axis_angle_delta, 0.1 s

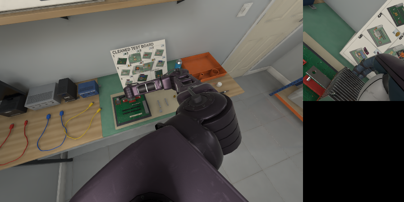R 494 -190 90, 0 0 -100, 91 -41 0, 53, tips 13 8 104, 20 73 105, 5 73 105, -9 35 47, -18 35 43. Base. Head -42 62. Camera 100 -46 727, 35 -31 -88, -67 -74 0

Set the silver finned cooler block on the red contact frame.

position: -0.1 0.0 0.0; rotation: -0.65 0.76 0.00 0.5; gripper: 3.8; thumb: 0.1 2.3 -0.4; index: -0.1 -1.1 0.0; middle: 0.0 -1.2 -0.2; ring: 0.0 0.0 0.0; little: 0.0 0.0 0.0
base: 0.0 0.0 0.0
